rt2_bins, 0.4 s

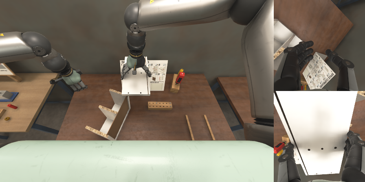R 522 8 408, 2 2 -100, 0 100 2, 126, tips 0 -82 141, 23 79 143, 0 80 144, -23 80 143. L 497 351 356, 24 8 -97, 87 43 25, 34, tips 0 26 145, 23 -25 147, 0 -25 147, -23 -25 146. Base. Head 0 57. Camera 126 2 855, 54 0 -84, 0 -100 0

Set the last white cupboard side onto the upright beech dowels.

0 129 126 128 128 128 128 1 128 128 128 128 128 128 128 128 128 128 128 128 129 126 128 128 128 128 186 128 128 128 128 128 128 128 128 128 128 128 128 118 142 122 128 128
